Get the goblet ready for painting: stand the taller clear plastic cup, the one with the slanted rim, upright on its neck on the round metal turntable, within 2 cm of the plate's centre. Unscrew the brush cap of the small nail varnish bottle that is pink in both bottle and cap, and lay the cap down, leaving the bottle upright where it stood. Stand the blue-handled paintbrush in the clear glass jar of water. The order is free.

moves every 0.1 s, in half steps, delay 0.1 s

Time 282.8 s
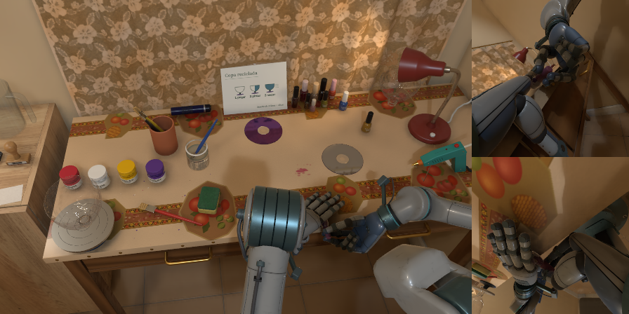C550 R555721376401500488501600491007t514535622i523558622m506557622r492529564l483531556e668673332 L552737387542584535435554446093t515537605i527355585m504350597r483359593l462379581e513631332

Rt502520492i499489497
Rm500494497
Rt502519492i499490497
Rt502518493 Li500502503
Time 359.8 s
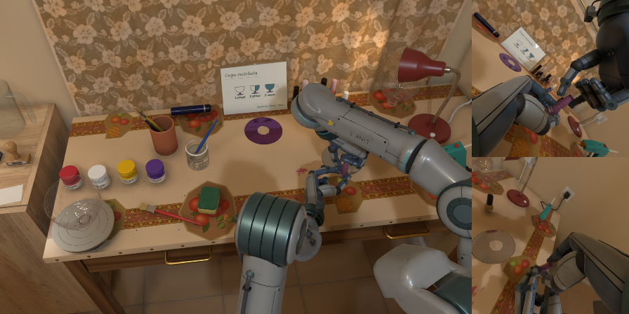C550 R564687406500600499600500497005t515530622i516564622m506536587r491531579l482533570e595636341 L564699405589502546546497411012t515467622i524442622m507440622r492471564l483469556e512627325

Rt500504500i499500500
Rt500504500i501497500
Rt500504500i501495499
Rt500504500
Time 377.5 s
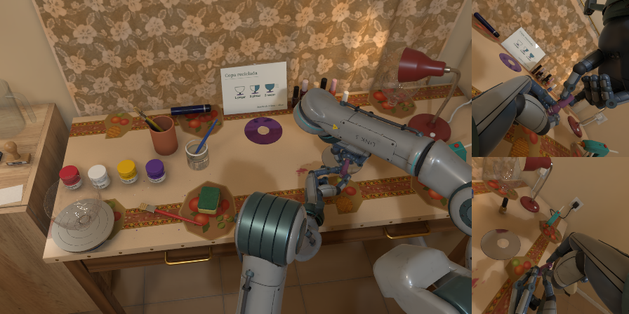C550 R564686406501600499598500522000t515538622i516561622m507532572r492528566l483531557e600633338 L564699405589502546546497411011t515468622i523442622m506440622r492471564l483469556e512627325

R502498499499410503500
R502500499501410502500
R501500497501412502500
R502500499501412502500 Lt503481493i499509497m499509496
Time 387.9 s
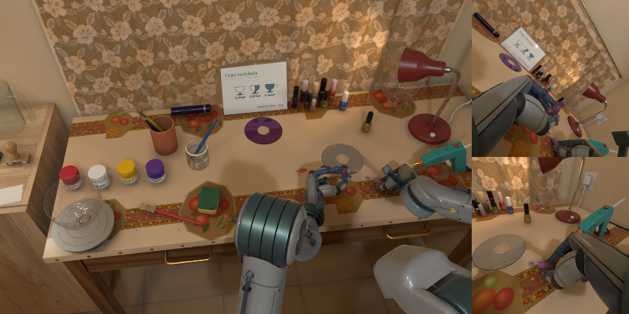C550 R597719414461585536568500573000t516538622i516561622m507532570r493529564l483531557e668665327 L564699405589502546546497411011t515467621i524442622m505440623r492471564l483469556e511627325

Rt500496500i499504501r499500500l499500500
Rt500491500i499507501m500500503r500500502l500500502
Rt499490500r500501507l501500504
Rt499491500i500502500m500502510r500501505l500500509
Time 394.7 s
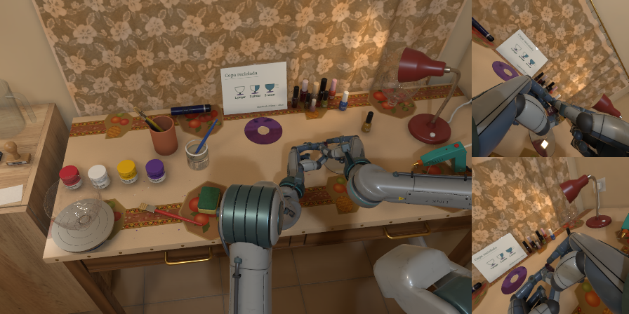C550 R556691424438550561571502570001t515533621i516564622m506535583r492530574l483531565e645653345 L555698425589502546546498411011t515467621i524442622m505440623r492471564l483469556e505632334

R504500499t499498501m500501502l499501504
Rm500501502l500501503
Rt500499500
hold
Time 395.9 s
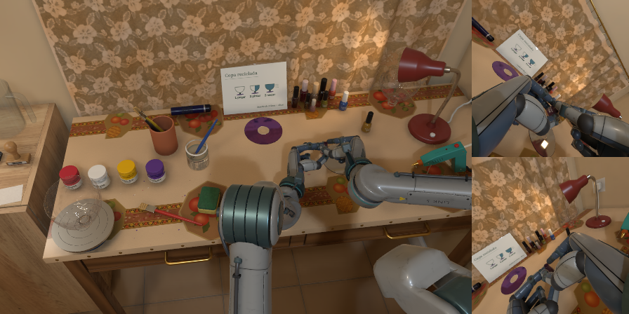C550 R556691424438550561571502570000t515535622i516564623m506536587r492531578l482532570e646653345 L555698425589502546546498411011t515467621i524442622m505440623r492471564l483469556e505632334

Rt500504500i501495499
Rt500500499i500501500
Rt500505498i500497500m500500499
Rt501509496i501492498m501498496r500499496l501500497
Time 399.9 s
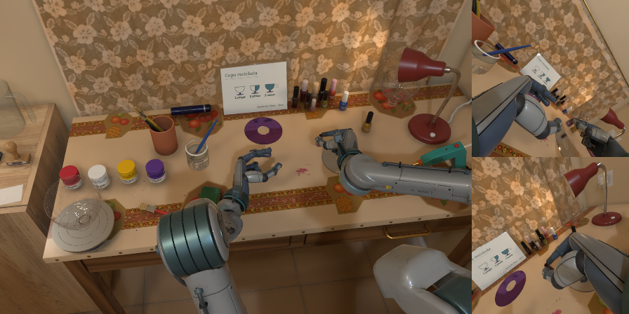C550 R555698438440550562573502568000t515538621i516561622m507533573r492529567l483531559e640658351 L519695414589501546546498411034t515477622i524428623m506428623r491468578l482468570e482628320

R482532576500520500500t502508497i501491498m500500498l501500500 L468494494
R480530577500520500500t502509497i502490498m500500497l501500499 L484498497
R480530577500518500500t501511496r500500497
R484526571502516499500t501513496i501489497
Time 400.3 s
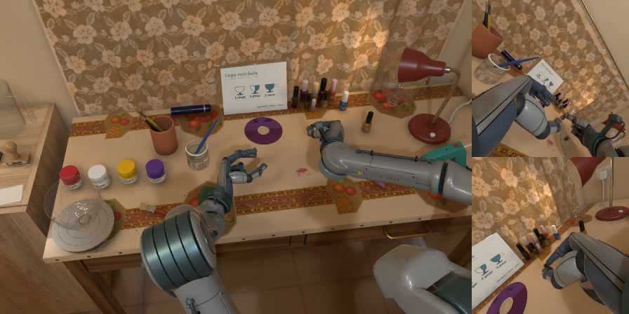C550 R552705455448550569581503559000t516538622i516560622m507533572r492529565l483531558e625663359 L511693412589501546546498411034t515477622i524428623m506428623r491468578l482468570e478628317

R489518561503512501500i501489497
R494512555
R495510553500504500500
R495508553
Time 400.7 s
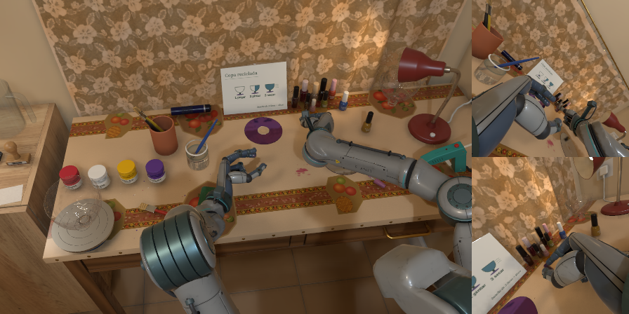C550 R549710470454550573586503552000t515538622i516560622m507533570r492529564l483531557e611670364 L511693413589501546546498411034t515477622i524428623m506428623r491468578l482468570e478628317

R496506550
R498504543
R499504534
R500502519
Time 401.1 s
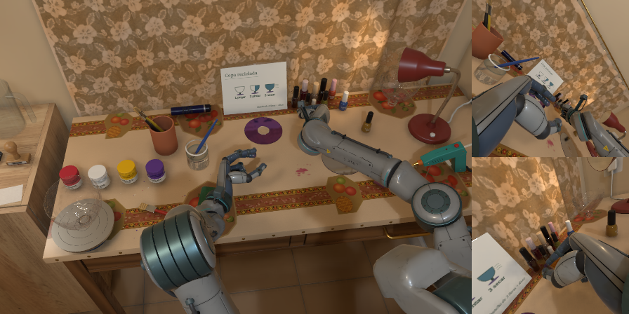C550 R549711481455550574586503551000t515538622i516560622m507533570r492529564l483531557e602678365 L511693413589501546546498411034t515477622i524428623m506428623r491468578l482468570e478628317

R500500506
hold
hold
R499504509
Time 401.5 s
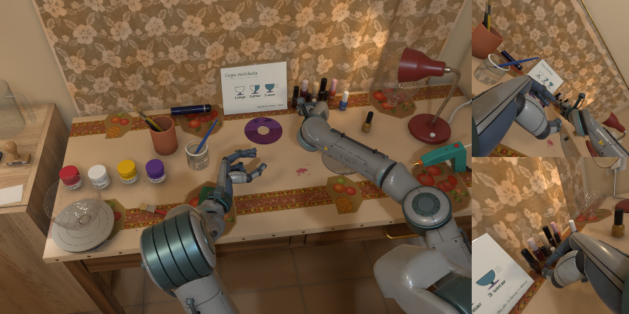C550 R549712483455550574586503551000t515538622i516560622m507533570r492529564l483531557e599680365 L511693413589501546546498411034t515477622i524428623m506428623r491468578l482468570e478628317

R498508520
R498510524
R499508522
R499506511
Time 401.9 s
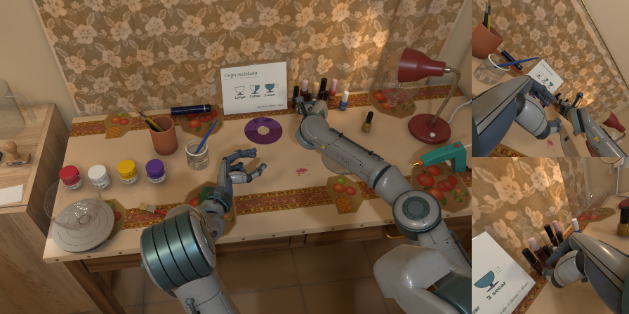C550 R548713487455550574586503551000t515538622i516560622m507533570r492529564l483531557e593684365 L511693413589501546546498411034t515477622i524428623m506428623r491468578l482468570e478628317

hold
hold
hold
R500500500
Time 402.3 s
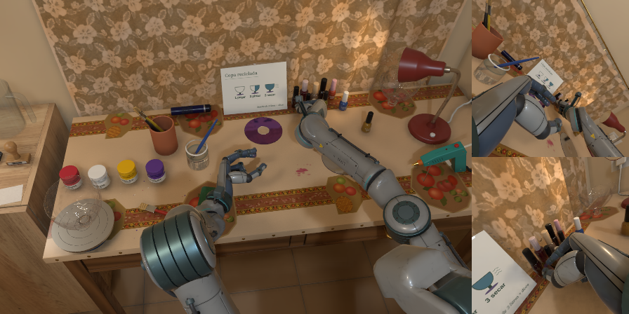C550 R548714488455550574586503551000t515538622i516560622m507533570r492529564l483531557e590687364 L511693413589501546546498411034t515477622i524428623m506428623r491468578l482468570e478628317

hold
R500502500
R500504500
hold
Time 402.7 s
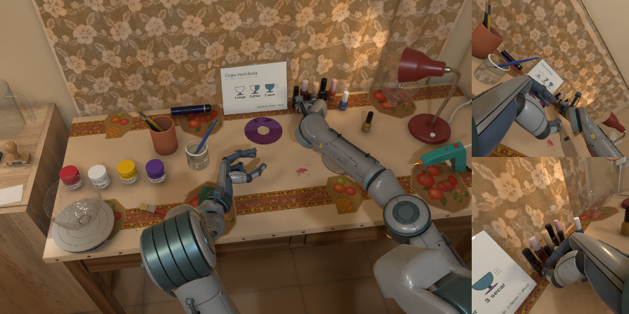C550 R548714488455550574586503551000t515538622i516560622m507533570r492529564l483531557e590687364 L511693413589501546546498411034t515477622i524428623m506428623r491468578l482468570e478628317

R500502500
R500504500
hold
R500500500
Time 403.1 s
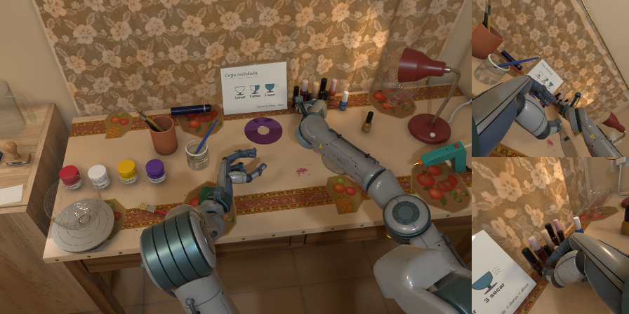C550 R548714488455550574586503551000t515538622i516560622m507533570r492529564l483531557e590687364 L511693413589501546546498411034t515477622i524428623m506428623r491468578l482468570e478628317

hold
hold
hold
hold
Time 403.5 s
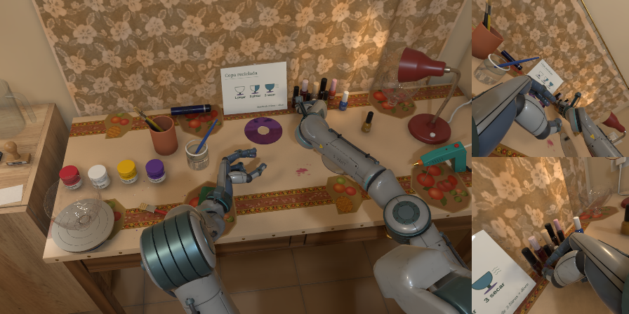C550 R548714488455550574586503551000t515538622i516560622m507533570r492529564l483531557e590687364 L511693413589501546546498411034t515477622i524428623m506428623r491468578l482468570e478628317

hold
Rt501510496i501492498
Rt500503499i500497500r500500499l501500500
Rt500499500i500501500r500501500l500501500
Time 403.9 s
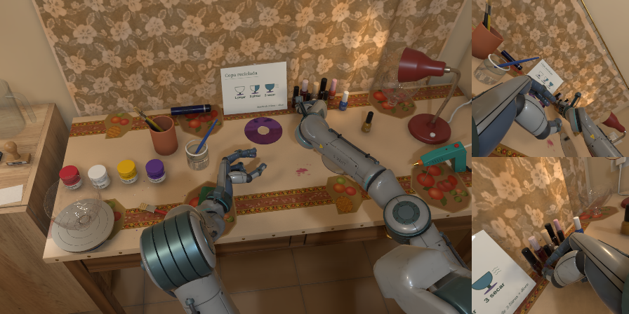C550 R548714488455550574586503551000t515538622i516560622m507533570r492529564l483531557e590687364 L511693413589501546546498411034t515477622i524428623m506428623r491468578l482468570e478628317

Rt500497500i500503500r499500500l500500501
Rt500495500i499505501r499500500l500500501
Rt500493500i499505501m500501507r500500503l500499505
Rt500496499i500501500m499502507r500502506l500499507
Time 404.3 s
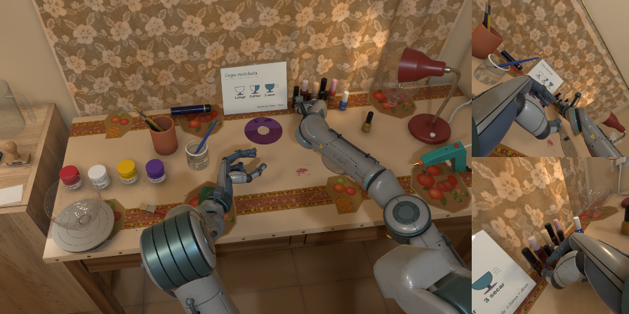C550 R548714488455550574586503551000t515535622i516563622m507533570r492529565l483531557e590687364 L511693413589501546546498411034t515477622i524428623m506428623r491468578l482468570e478628317

Rt500498500m499501506r500501506l500501506
Rm499500507r499501505l500501504
Rm500501507
Rm500502507r500501503l500501502
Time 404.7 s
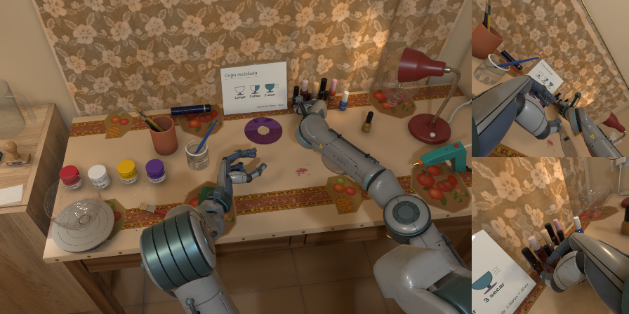C550 R548714488455550574586503551003t515531622i516564622m506534579r492531572l482531564e590687364 L511693413589501546546498411034t515477622i524428623m506428623r491468578l482468570e478628317

Rm500501503r500501503l500501502
Rm500501503l500501502
Rm500501502r500500503l500501505
hold
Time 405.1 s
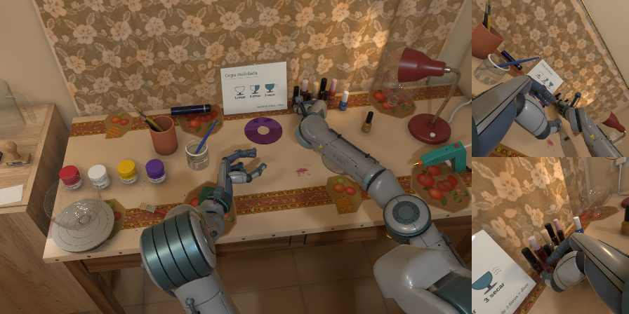C550 R548714488455550574586503551004t515531622i516564622m506535585r492532576l482532566e590687364 L511693413589501546546498411034t515477622i524428623m506428623r491468578l482468570e478628317

hold
R504494492
R509490484
R514488478
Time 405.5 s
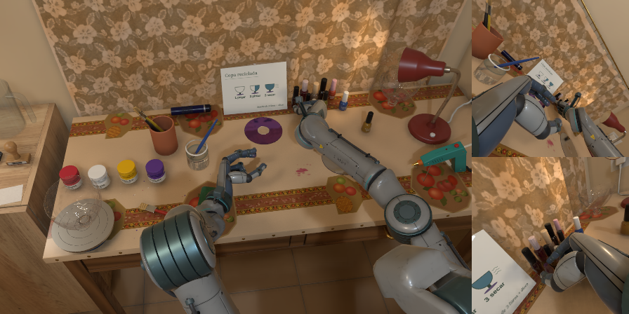C550 R548714487455550574586503551005t515531622i516564622m506536587r492531578l482532570e592685365 L511693413589501546546498411034t515477622i524428623m506428623r491468578l482468570e478628317

R512488475
R511482471500500500500
R511476464
R510466450
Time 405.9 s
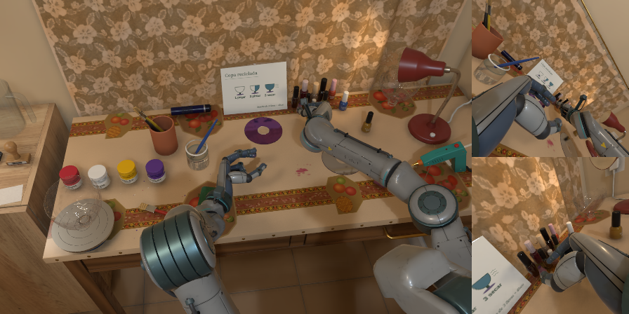C550 R551711482455550574586502551005t515531622i516564622m506536587r492531578l482532570e603678365 L511693413589501546546498411034t515477622i524428623m506428623r491468578l482468570e478628317

R514456436
R519450428495500498500
R526448421489500493500
R536452420483500489500
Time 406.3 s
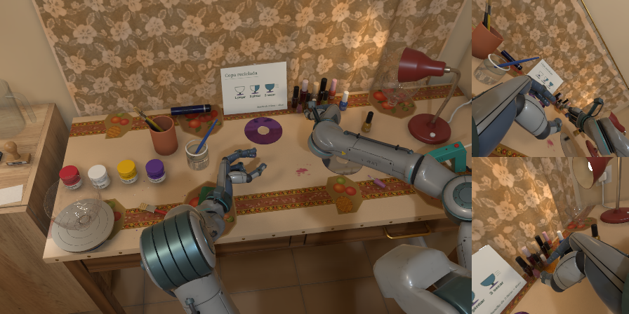C550 R554702469455551574586502550005t515531622i516564622m506536587r492531578l482532570e616665362 L511693413589501546546498411034t515477622i524428623m506428623r491468578l482468570e478628317

R543456424480500486500
R542462433478500486500
R535470443481500488500
R527478457485500488500
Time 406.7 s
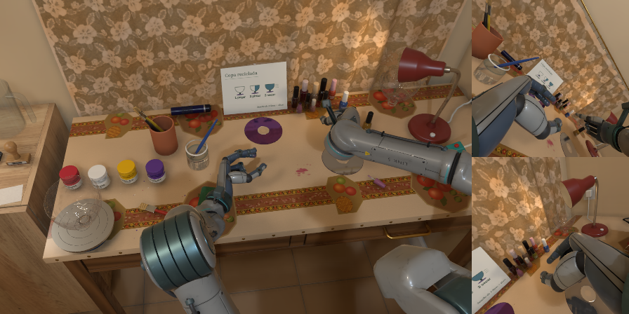C550 R563693452461563567587501550005t515531622i516564622m506536587r492531578l482532570e627652354 L511693413589501546546498411034t515477622i524428623m506428623r491468578l482468570e478628317

R518484473489500493500
R508492487
R501498497497500499500
hold
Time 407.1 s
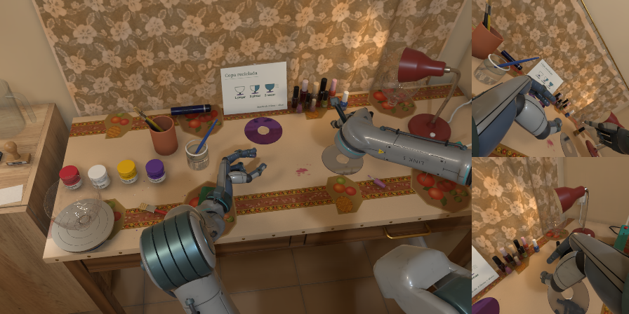C550 R568689445464570562587500550005t515531622i516564622m506536587r492531578l482532570e631648349 L511693413589501546546498411034t515477622i524428623m506428623r491468578l482468570e478628317

hold
hold
hold
hold
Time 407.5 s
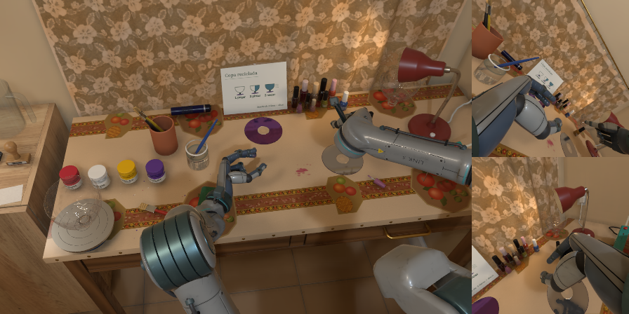C550 R568689445465570562587500550005t515531622i516564622m506536587r492531578l482532570e630648349 L511693413589501546546498411034t515477622i524428623m506428623r491468578l482468570e478628317

hold
hold
hold
hold
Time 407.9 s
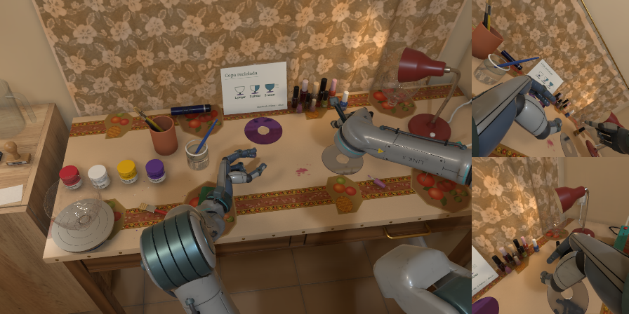C550 R568689445465570562587500550005t515531622i516564622m506536587r492531578l482532570e630648349 L511693413589501546546498411034t515477622i524428623m506428623r491468578l482468570e478628317

hold
hold
hold
hold
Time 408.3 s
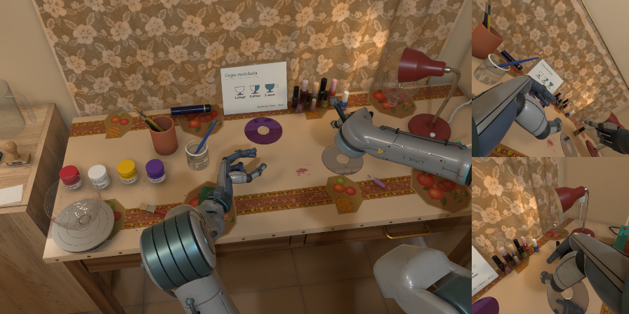C550 R568689445465570562587500550005t515531622i516564622m506536587r492531578l482532570e630648349 L511693413589501546546498411034t515477622i524428623m506428623r491468578l482468570e478628317

hold
hold
hold
hold
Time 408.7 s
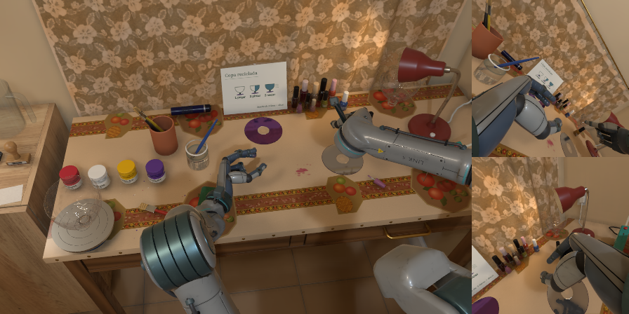C550 R568689445465570562587500550005t515531622i516564622m506536587r492531578l482532570e630648349 L511693413589501546546498411034t515477622i524428623m506428623r491468578l482468570e478628317

done
